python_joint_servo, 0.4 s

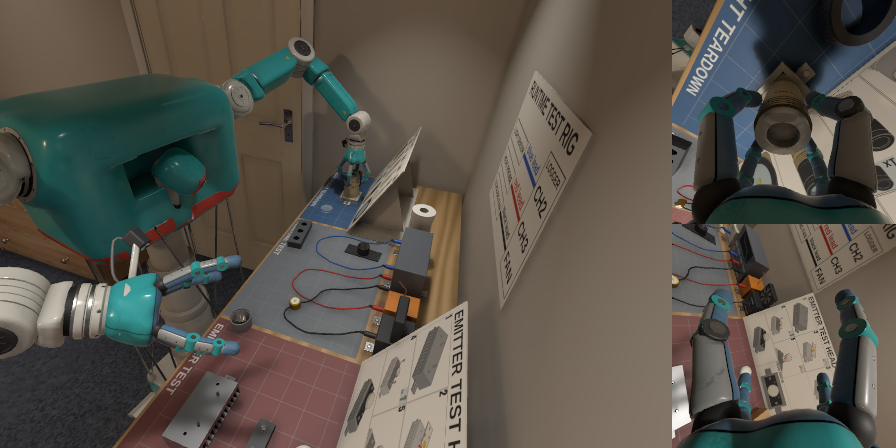R joints 26 76 -21 127 86 -30 80, 464 -223 311, 60 72 -34, 79 -60 12, 126, tips 0 -73 123, 72 0 123, 0 72 123, -72 0 123. L joints 29 108 -67 101 -75 51 97, 278 614 89, -1 -1 -100, -14 99 -1, 65, tips 0 39 123, 40 0 123, 0 -39 123, -39 0 123. Torso joints 530. Base. Camera 722 -418 664, -36 73 -58, 88 47 5
right.servo_j([0.447, 1.326, -0.364, 2.215, 1.495, -0.519, 1.401])
right.gripper.move(0.126)
right.move_thumb(0.000, -0.073, 0.123)
right.move_index(0.072, 0.000, 0.123)
right.move_middle(0.000, 0.072, 0.123)
right.move_ring(-0.072, 0.000, 0.123)
left.servo_j([0.502, 1.887, -1.161, 1.762, -1.309, 0.891, 1.692])
left.gripper.move(0.065)
left.move_thumb(0.000, 0.039, 0.123)
left.move_index(0.040, 0.000, 0.123)
left.move_middle(0.000, -0.039, 0.123)
left.move_ring(-0.039, 0.000, 0.123)
torso.move(0.530)
base.move(0.000, 0.000, 0.000)

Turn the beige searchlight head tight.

left.servo_j([0.487, 1.889, -1.148, 1.763, -1.306, 0.887, 2.578])
left.gripper.move(0.057)
left.move_thumb(0.000, 0.034, 0.123)
left.move_index(0.035, 0.000, 0.123)
left.move_middle(0.000, -0.034, 0.123)
left.move_ring(-0.034, 0.000, 0.123)
